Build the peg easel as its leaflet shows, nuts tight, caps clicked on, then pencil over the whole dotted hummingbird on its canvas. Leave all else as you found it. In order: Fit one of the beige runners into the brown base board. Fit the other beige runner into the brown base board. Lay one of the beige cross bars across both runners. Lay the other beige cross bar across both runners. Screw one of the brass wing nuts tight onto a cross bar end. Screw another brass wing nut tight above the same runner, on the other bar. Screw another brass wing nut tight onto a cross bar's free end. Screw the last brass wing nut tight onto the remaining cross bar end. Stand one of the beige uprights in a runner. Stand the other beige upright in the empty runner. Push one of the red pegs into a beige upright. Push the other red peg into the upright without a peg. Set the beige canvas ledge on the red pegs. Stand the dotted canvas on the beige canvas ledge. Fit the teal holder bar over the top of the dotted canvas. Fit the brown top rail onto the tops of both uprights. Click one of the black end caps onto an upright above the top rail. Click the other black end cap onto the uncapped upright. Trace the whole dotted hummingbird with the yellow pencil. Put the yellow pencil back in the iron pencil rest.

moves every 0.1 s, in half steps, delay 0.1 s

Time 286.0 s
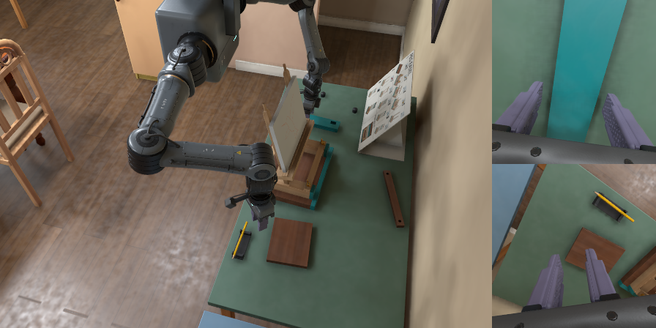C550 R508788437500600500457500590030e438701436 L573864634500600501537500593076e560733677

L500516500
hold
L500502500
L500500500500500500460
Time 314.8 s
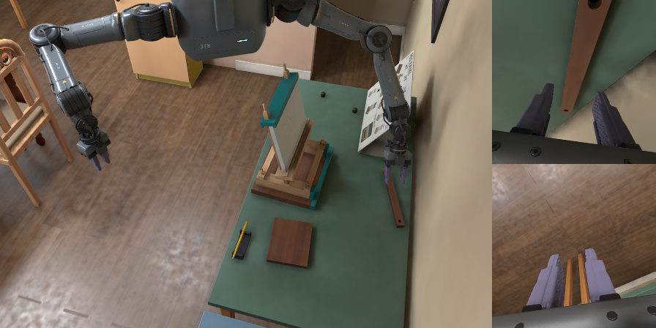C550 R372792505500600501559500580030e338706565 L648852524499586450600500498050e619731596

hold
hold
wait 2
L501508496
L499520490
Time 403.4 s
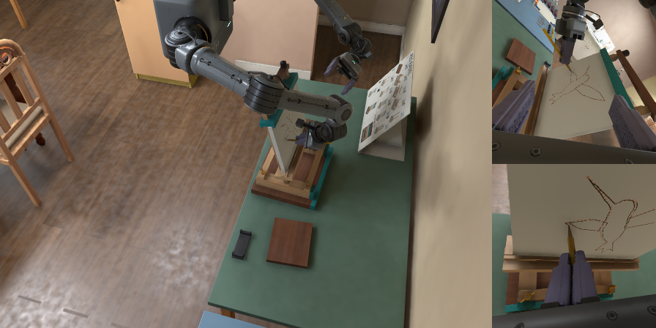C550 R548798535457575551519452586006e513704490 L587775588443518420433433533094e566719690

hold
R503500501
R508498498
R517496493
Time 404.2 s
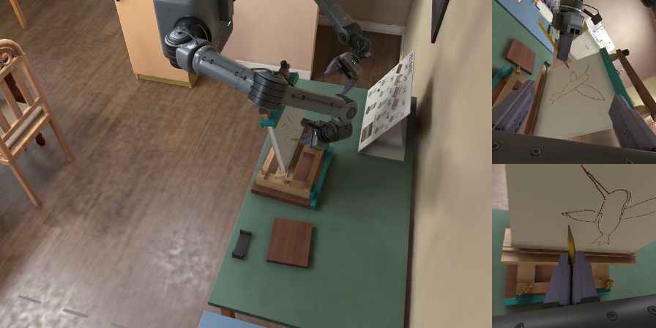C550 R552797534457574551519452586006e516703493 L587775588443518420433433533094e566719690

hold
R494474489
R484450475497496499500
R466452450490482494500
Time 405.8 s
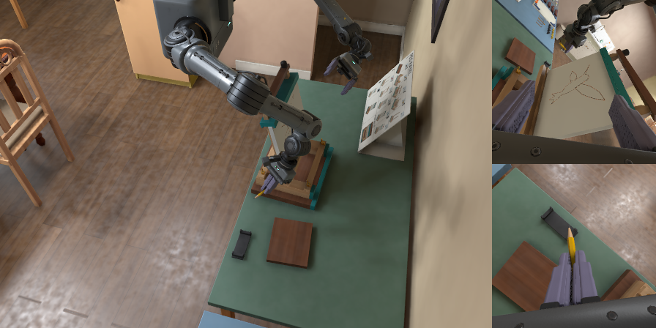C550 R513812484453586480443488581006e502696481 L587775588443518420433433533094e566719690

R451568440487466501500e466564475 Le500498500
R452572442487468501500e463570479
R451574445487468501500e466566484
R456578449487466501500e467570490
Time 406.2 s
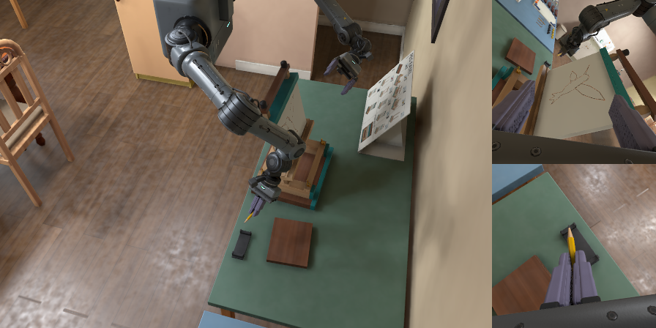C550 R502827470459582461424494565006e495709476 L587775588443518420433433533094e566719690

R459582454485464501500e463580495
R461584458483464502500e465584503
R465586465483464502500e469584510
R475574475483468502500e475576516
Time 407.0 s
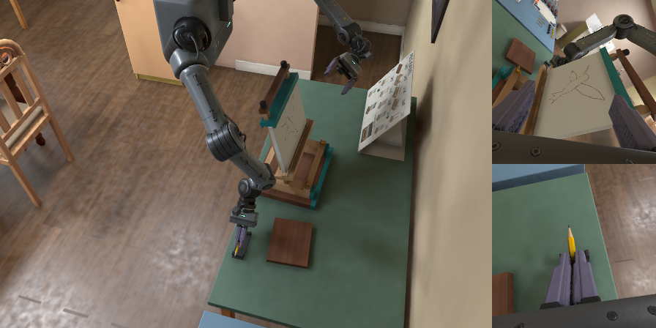C550 R490856458479570432404499529006e484739478 L587775588443518420433433533094e566719690

hold
hold
R501510502
R501520502e496520509
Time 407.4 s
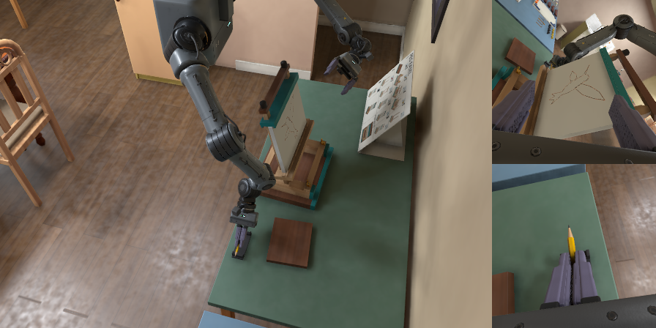C550 R490856457479571432404500529006e484739478 L587775588443518420433433533094e566719690

R501530502499502498500e492528511
R501534502e497528515
R501526502
R501514502
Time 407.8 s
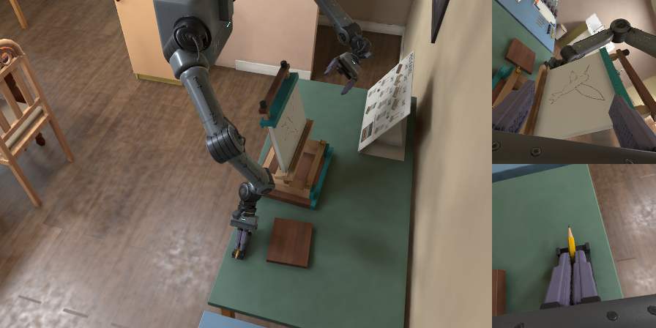C550 R490862458479570432405500530006e483744481 L587775588443518420433433533094e566719690

R500506500
hold
hold
R500500500500500500520
hold
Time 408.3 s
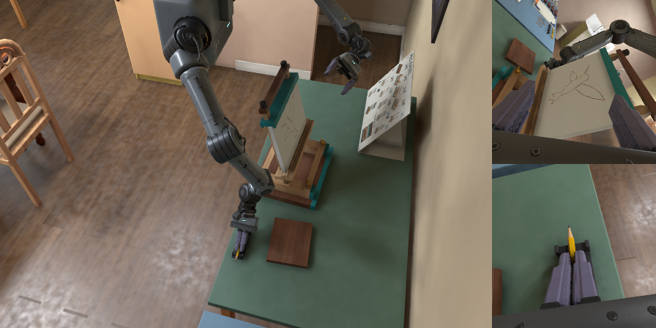C550 R490864458479571432405500530006e483745482 L587775588443518420433433533094e566719690

hold
hold
hold
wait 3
R501496502
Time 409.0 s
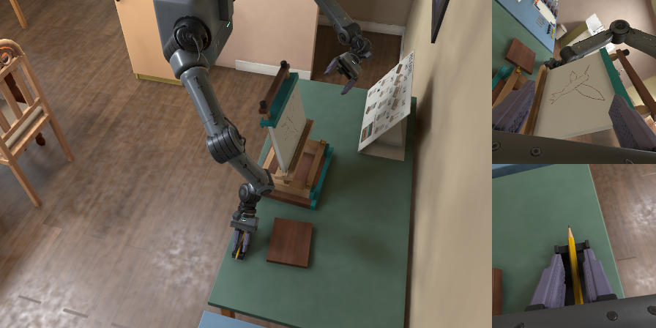C550 R490864458479571432405501530026e483745482 L587775588443518420433433533094e566719690

R501488506
R504476511500500500540
R505460518500500500540
R507444521500500500540
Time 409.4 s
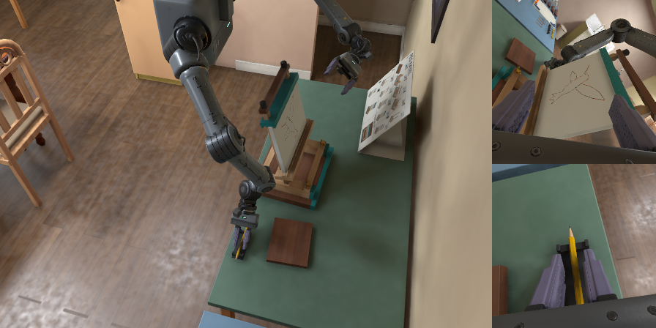C550 R491860460479571432405501530026e483744481 L587775588443518420433433533094e566719690

R509432525500500500540
R509424525498500501540e503468485
R509422525498500501540e519460489
R507434521500502500531e535454497
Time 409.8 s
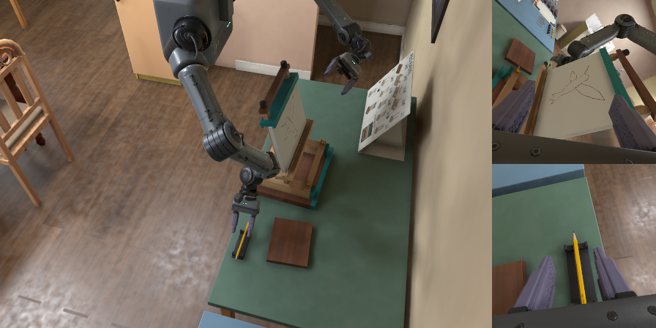C550 R492846465480571432404501530049e482737477 L587775588443518420433433533094e566719690

R503454514e540458503
R502474508e530472504
R499490503499500503500
hold
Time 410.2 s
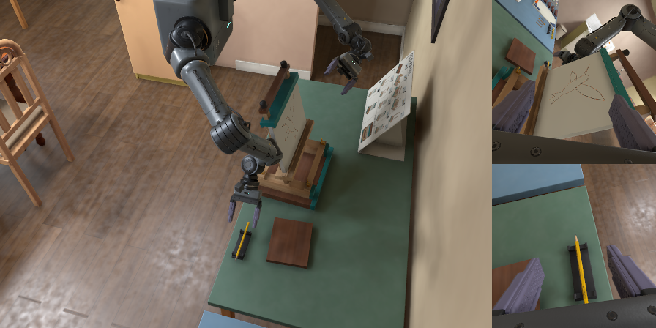C550 R493836468479571433405501530080e488728476 L587775588443518420433433533094e566719690

R500500500
hold
hold
hold
R498496492500500500514
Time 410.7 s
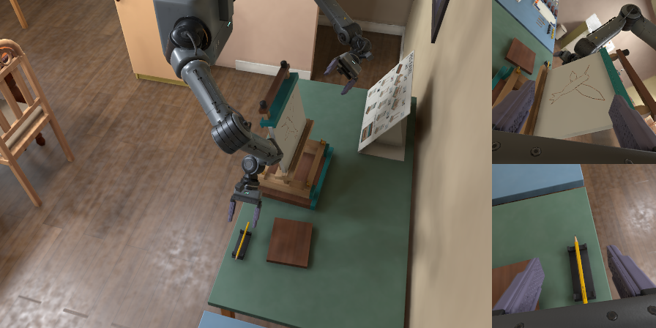C550 R493835468479570432405500530080e489728476 L587775588443518420433433533094e566719690

R494492481
R489486463
R484482450
R483480443
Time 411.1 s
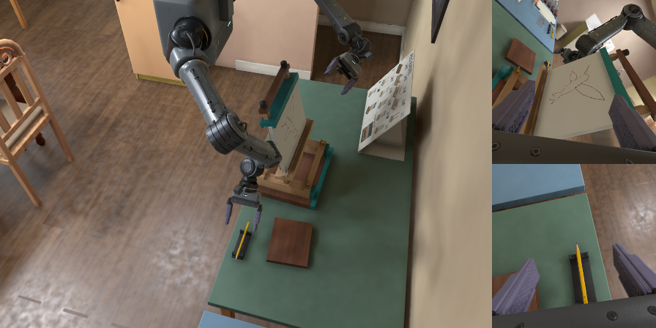C550 R491833462479570432405500530094e485726474 L587775588443518420433433533094e566719690

R484480445
R487484459
R491490475
R497496490
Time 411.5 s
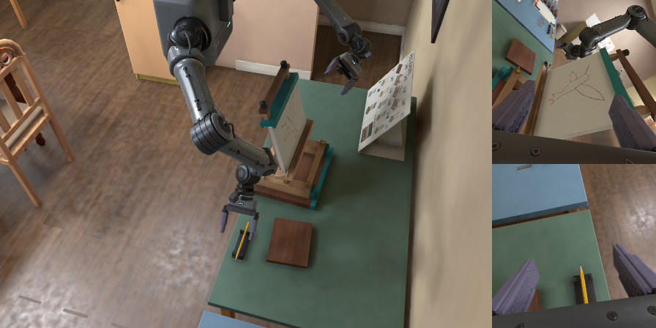C550 R488829452479570432405500530094e475720469 L587775588443518420433433533094e566719690

hold
hold
hold
hold
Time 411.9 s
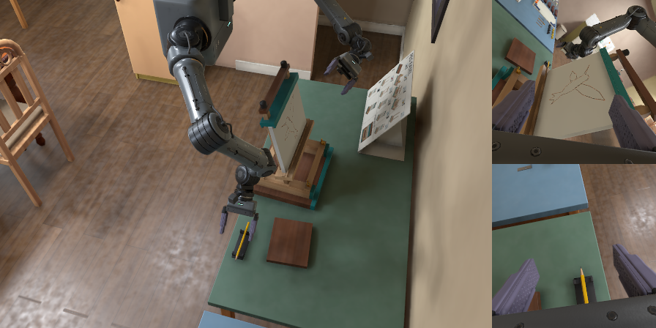C550 R488829451479570432405500530094e474720468 L587775588443518420433433533094e566719690

hold
hold
hold
hold
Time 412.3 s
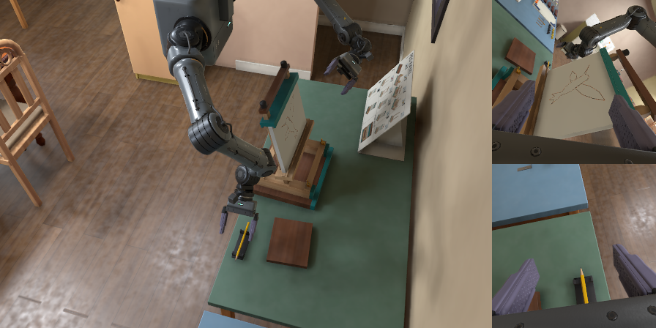C550 R488829451479570432405500530094e474720468 L587775588443518420433433533094e566719690

done
